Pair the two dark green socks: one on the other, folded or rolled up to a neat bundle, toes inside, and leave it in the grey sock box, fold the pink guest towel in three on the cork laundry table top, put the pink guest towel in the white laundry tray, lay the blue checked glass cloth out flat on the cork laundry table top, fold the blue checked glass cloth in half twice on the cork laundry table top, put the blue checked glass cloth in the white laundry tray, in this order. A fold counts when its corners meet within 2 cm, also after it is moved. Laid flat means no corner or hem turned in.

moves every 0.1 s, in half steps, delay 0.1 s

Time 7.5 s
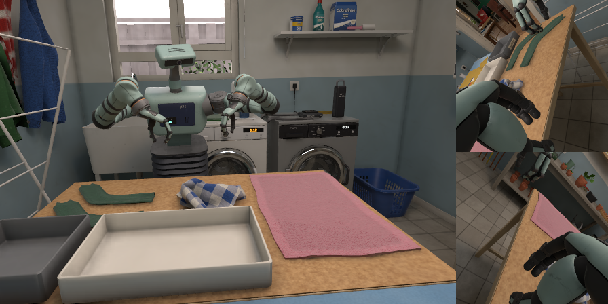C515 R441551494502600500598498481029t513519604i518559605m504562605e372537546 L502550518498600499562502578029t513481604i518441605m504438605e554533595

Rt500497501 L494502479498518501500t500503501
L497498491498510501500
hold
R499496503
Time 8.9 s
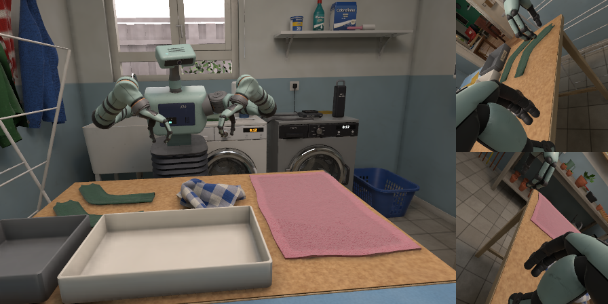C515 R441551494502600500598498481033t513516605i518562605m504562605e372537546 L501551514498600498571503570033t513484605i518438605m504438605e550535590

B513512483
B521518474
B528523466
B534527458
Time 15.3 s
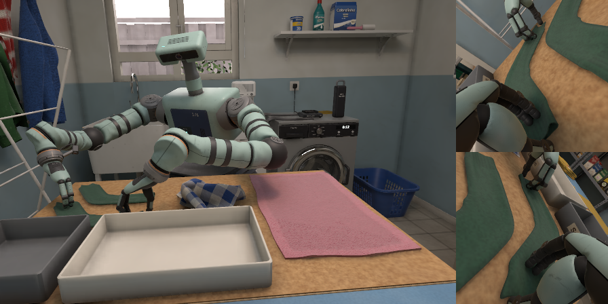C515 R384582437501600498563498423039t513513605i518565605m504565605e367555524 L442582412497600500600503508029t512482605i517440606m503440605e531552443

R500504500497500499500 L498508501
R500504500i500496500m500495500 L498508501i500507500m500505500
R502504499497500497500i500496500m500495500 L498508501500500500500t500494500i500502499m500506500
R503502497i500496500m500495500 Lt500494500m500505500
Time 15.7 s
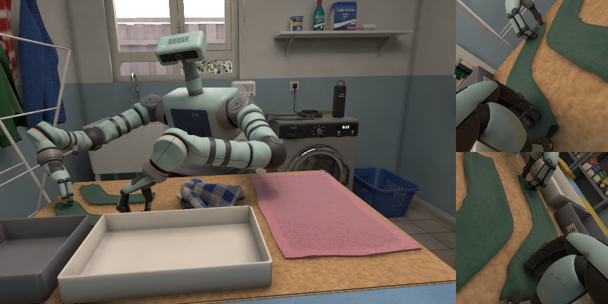C515 R384582437502600497563496423035t513513605i518561605m504560605e366555525 L441582413496600500600504508022t513478605i517443606m503444605e531552443

R503502497497500497500i500496500m500495500 L501508502m500506500
R503502497494500496500t500507499i500496500m500495500 L498508501500500500500t500493500m500506500
R501502497494500496500i500496500m500495500 L498508501501500502500t500492499m500506499
R501502497496500495500t500508499i500496500m500495500 L497508499t500491499m500506499
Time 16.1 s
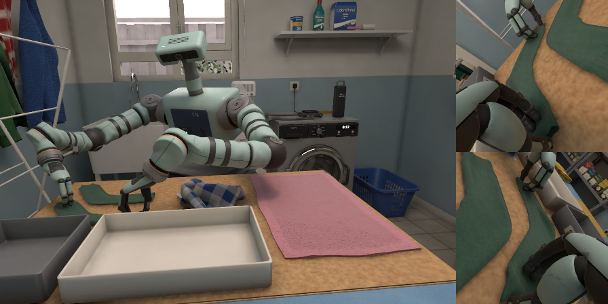C515 R384581436504600494563493423029t513514605i518556605m504554605e366556525 L441582413496600499600504508018t512477606i517444605m503450606e531552443

R503502497496500495500i500496500m500495500 L497508499499500504500t501489499m500506500
R503504497495500498500t500506500i500495500m500494500 L496508499m500505500
R504504499495500498500t500506500i500495500m500494500 L496508499499500504500t500487498m500505500
R501504497t500507500i500495500m500494500 L494508500500500506500t500486498m500506500
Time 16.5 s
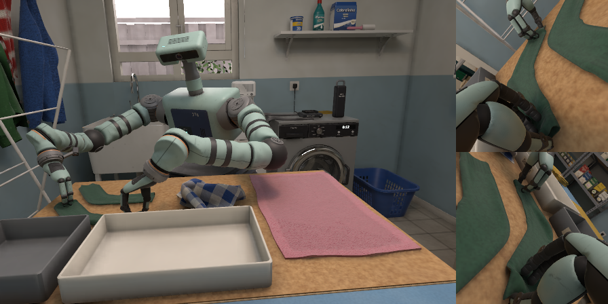C515 R385581435506599492563490423020t512517605i518551605m504548606e367557526 L441582413495600499600505508014t513476607i517444605m503456606e531553443

R501504497499500496500t501508500i500495500m500494500 L494508500500500506500t500486498m500505500
R503504497497500497500t500509500i500495500m500494500 L496506499
R503504497497500497500t500510499i500495500m500494499 L496506499t500488498
R501504497496500495500t500510499i500494499 Lt501485495i500506499m501504498
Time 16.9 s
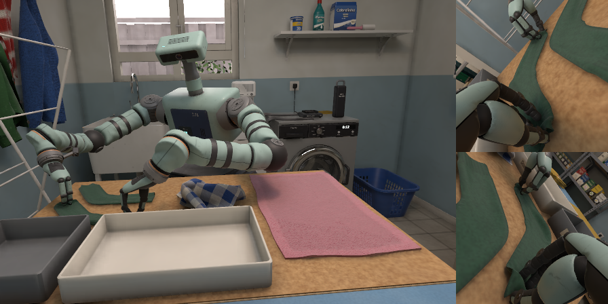C515 R385581435507599490563488423011t512520605i518545606m504541606e367557526 L440582412492600499599508508004t513469606i517444605m503461606e531554443

R501504497494500496500t500511499i500494499 L496506501501500502500t502478491i500511497m501507496
R502504499495500498500i500495499 L496506501t503471488i500516495m501509495
Rt500509499
Rt500509499 Lt500478490
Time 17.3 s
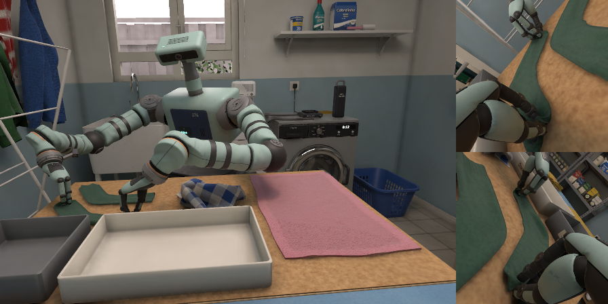C515 R385581435509599488563485424000t513526605i518540605m504538605e366559527 L439582412491600499599509508000t515461605i518449604m504463604e531554443

R504504499499500498500t500510499 Li499512496
Rt500511499
R502504499t500510499
Rt501517495i499493497m500496498
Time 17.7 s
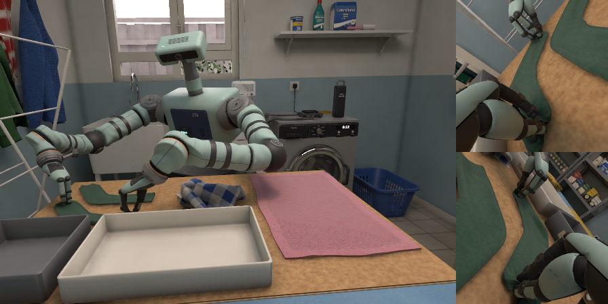C515 R385581435510599488563484424000t512528607i518539605m503538605e366559527 L439582412491600499599509508000t515460605i518448605m504463604e531554444

Rt502525490i498488494m501494496
Rt503530487i497485492m501492496
R503500501
hold
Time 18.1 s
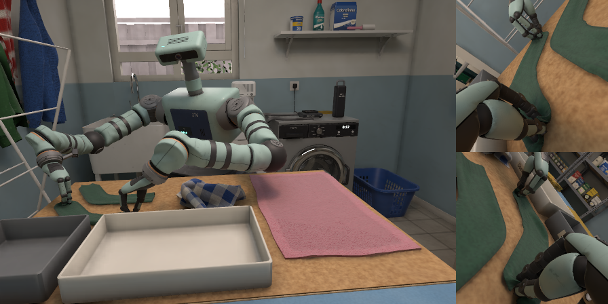C515 R385581435510599488563484424000t513529606i519539605m505538605e366559527 L439582412491600499599509508000t515460605i518448605m504463604e531554444

L503504501
hold
Rt503528488
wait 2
R501488504 L501492504
R502472510 L499472509
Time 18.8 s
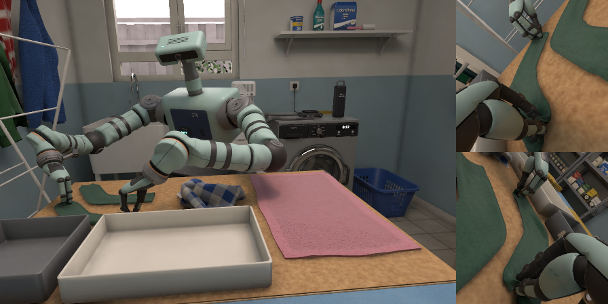C515 R386581435510599488563484424000t513530606i519540605m504537605e366559527 L439582412491600499599509508000t515460605i518448605m504463605e531554444

R500456523501502502500 L497454522499502498500
R500448542504502505500 L497444539499502496500
R501460561506502504500 L493456556501502496500
R500484577508504505500 L491480569502504495500
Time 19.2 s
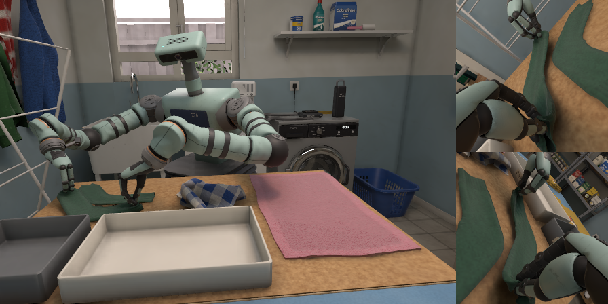C515 R386572441507599489562487423000t513530606i519540605m504537605e362556530 L439573418493600499599507507000t516460605i518448605m504464604e532549442

R499504579511504507500 L490502572502504493500
R501514572510502505500 L491512563500502494500
R501518561508502504500 L493518556501502496500
R501522555508502504500 L494520549501504496500
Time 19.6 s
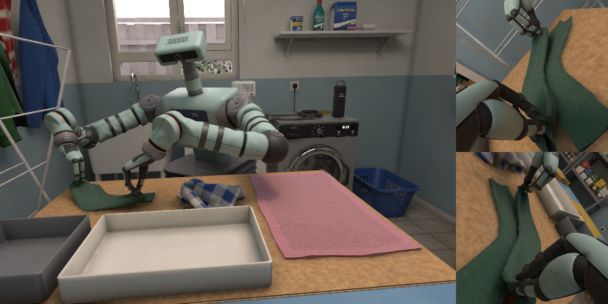C515 R386574457503600495560494420000t512530606i519540605m504537605e354556542 L437574433497600499600503505000t516460605i518448605m504464604e532548442

R501522549508502504500 L495520544
R500520540 L495518538501502497500
R499512528503500501500 L499512526
R500504513503500501500 L500504513
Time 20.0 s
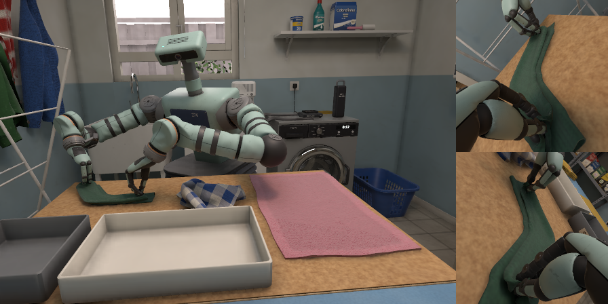C515 R386578467500600499559499419000t512530606i519540605m504537605e351558550 L436578441500600499600500503000t516460605i518448605m504464604e531550442

L501500502502500499500
hold
hold
hold
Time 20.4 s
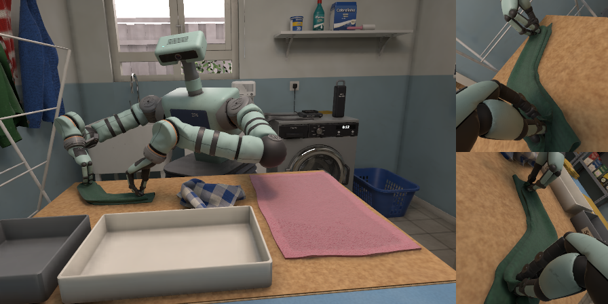C515 R386579467500600500559500419000t512530606i519540605m504537605e350558551 L436579442500600500600500503000t516460605i518448605m504464604e531550442

hold
R501498502
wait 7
R510484492503496503500
R519470482508490505500
R529460475510486509500
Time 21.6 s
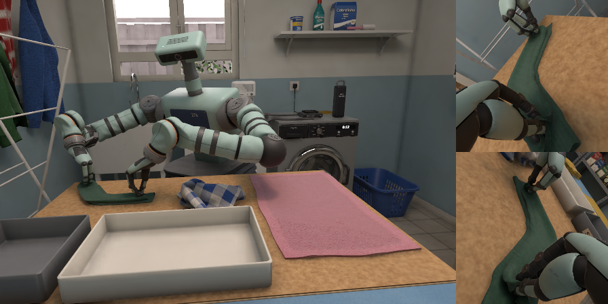C515 R387577466499600502561502421000t512530606i519540605m504537605e351557550 L436579442500600500600500503000t516460605i518448605m504464604e531550442

R535458468513482512500
R538462465514480514500
R539468462514480514500
R539482462514480516500
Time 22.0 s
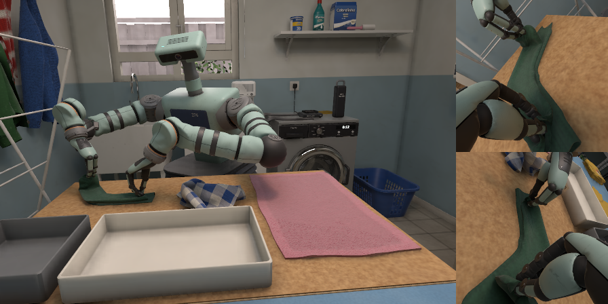C515 R394569459488599511571516431000t512530606i519540605m504537605e355547535 L436579442500600500600500503000t516460605i518448605m504464604e531550442

R539500462512478517500
R538514465510480516500
R535522468509482514500
R527528475507486512500
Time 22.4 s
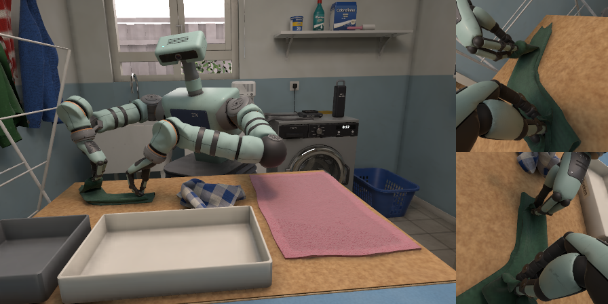C515 R402571450475595518577531445000t512530606i519540605m504538605e366540520 L436579442500600500600500503000t516460605i518448605m504464604e531550442

R519526482503490509500
R511514494501494504500
R503502501
L499496504
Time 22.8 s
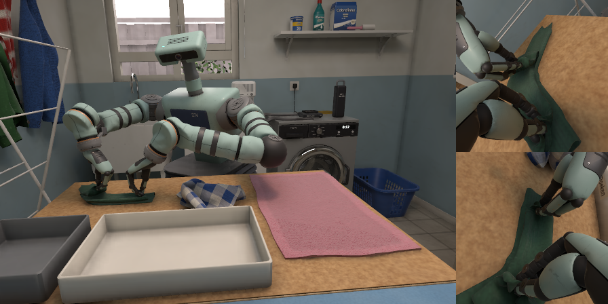C515 R405575447468593520579537452000t512530606i519540605m504538605e374540514 L436579442500600500600500503000t516460605i518448605m504464604e531550442

hold
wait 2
Rt503524490i497489494m500496497 Lt499483492i499510496m500502498
Rt501507496i499504500m499510500 Lt498501498i500500499m499488501
Rt500487499i500520502m500525501 Lt497521501i500489501m499476503
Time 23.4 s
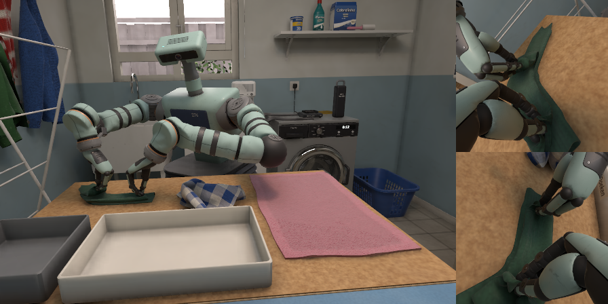C515 R405575447468593519579537451000t512531606i519540605m504538605e374540514 L436579442500600500600500503000t516460605i518448605m504464604e531550442

Rt500479499i499523501m500527501 Lt497528501i500485501m500473502
Rt500477500i499524500m501520500 Lt497531500i500486501m500474500
Rt500487500i499513499m501510499 Lt499516499i500493500m500487499
Rt500496500 Lt500506499
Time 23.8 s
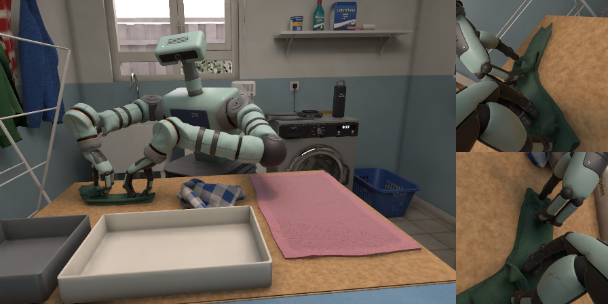C515 R405575447468593519579537451035t512515605i518562606m503564606e374541514 L436579442500600500600500503034t513483605i518434606m503438606e531550442

Rm500502500
hold
hold
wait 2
R508496499 L505494502
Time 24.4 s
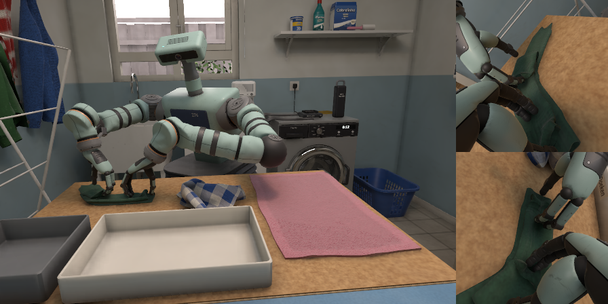C515 R405575447468593519579537451044t512511605i518568605m504568606e374541514 L436579442500600500600500503045t513489604i518432606m503432605e531550442

R522494490 L516488503
R527474486 L523482504499500503500
R524440489 L519476506498500507500
R502436506497506497500 L511476507498500507500
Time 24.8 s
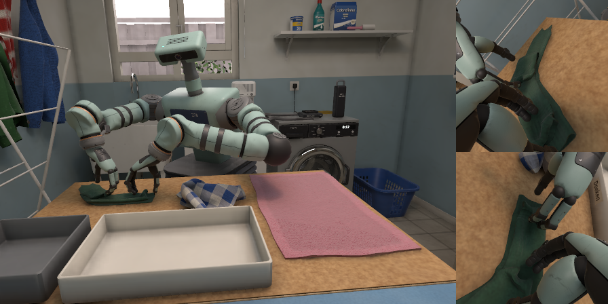C515 R409572444468593520579537452044t512511605i518568605m504568606e377539511 L439577442498600500600502503044t513489604i518432606m503432605e534549443

R471462532490514491500 L505484507499502504500
R451488552486520484500e426536559
R442504557485522482500 L497496503501500502500
R442512557485522482500 L499496503
